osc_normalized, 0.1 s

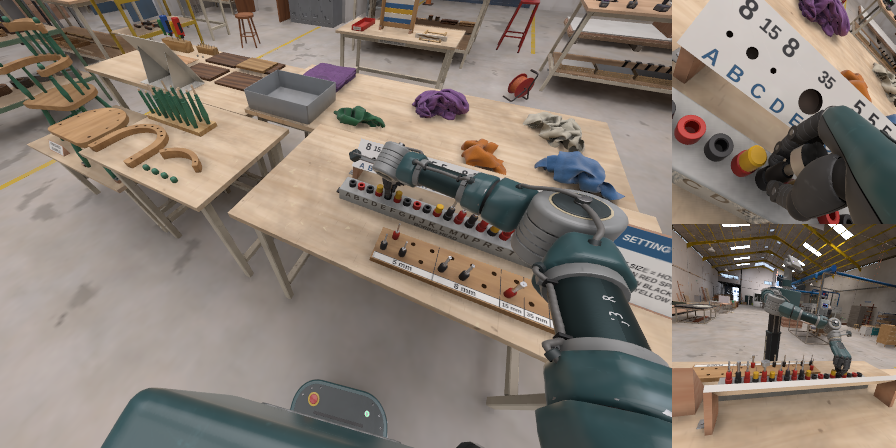R 695 -35 82, 3 -4 -100, 96 -26 4, 10, tips 15 33 124, 24 58 126, 6 57 125, -10 43 56, -22 42 51. Base. Camera 124 14 615, 60 13 -79, 22 -98 0

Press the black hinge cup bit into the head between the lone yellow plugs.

[0.005, 0.001, 0.026, 0.000, 0.000, 0.000, 1.00, -0.008, -0.080, 0.033, 0.010, 0.045, 0.019, 0.001, 0.036, 0.018, 0.000, 0.000, 0.000, 0.000, 0.000, 0.000, 0.000, 0.000, 0.000]
